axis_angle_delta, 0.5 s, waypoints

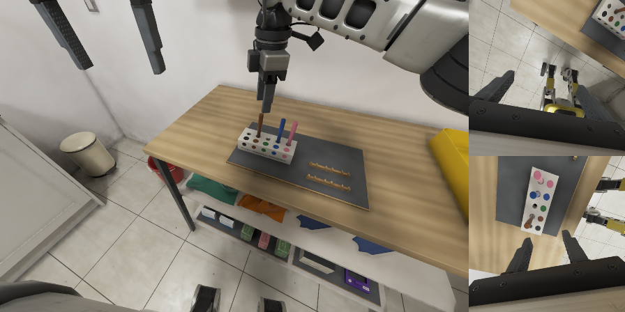R 519 1 207, 0 0 -100, -97 -25 0, 53. L 354 220 339, 0 0 -100, 0 -100 0, 110. Base. Camera 119 13 419, 68 11 -73, 16 -99 0

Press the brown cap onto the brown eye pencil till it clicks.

right position: -2.3 -0.1 0.8; rotation: 0.01 0.98 -0.22 0.2; gripper: 6.0
left position: 0.0 0.0 0.0
base: 0.0 0.0 0.0
